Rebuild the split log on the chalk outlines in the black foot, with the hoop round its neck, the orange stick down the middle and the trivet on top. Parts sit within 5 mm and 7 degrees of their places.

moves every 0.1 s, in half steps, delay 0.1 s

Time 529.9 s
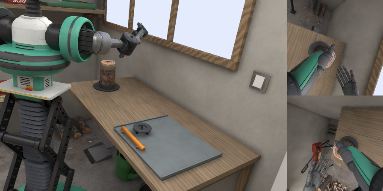C522 R457576660401516503515587548029t557602575i526642598m504650607r483643601l460623585e484557562 L436576663597514520522413455030t555396574i527357597m504346602r483355598l460377585e338584591

Rt514438538i491473522m500411506r504425515l506458519 Lr500498498
Rt480415545i492473518m502403470r507403480l516425501 Lr500500499
Rt441414530i494477512m503439448r506429450l517429468 Lr500501500
Rt450445513i498487506r504471455l505460459 Lr500501501
Rt466471499r501496480l505490473
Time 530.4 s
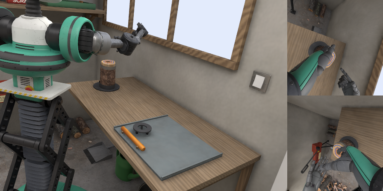C522 R457576660401516503515587548062t528499626i515608623m506544578r490540574l475539570e484557562 L436576663597514520522413455030t555396574i527357597m504346602r482355597l460377585e338584591

Rt488489497m500500496r500499494l504500494
Rt493495498i500499500r500501496l502500496 B500500499
B500501492
Rl501500497 B500503480
B500506464
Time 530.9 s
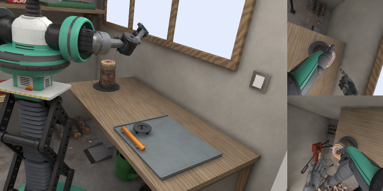C522 R460576658401516505516587547069t515488623i516602625m506544574r490540566l478539560e485557560 L439576662597514518521413455030t555396574i527357597m504346602r482355597l460377585e339584592

B500508449
B501510437
B501512429
B501513424
B501512422
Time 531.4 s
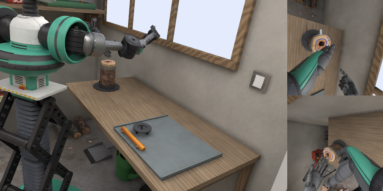C522 R485576640405516527526587543069t515488623i516601625m506544574r490540566l479539560e488557538 L465576648599514496511413451030t555396574i527357597m504346602r482355597l460377585e353584601

B501512424
B500511429
B500510438
B501508449
B501506463
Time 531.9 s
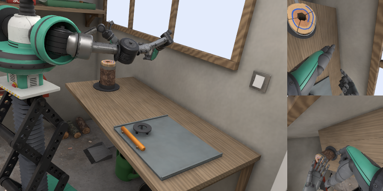C522 R507576614414516548536586535069t515488623i516601625m506544574r490540566l479539560e486557515 L490576626595514474499413450030t555396574i527357597m504346602r482355597l460377585e369584608

B500503478
B499501490
B499501488
B498503475
B497506459
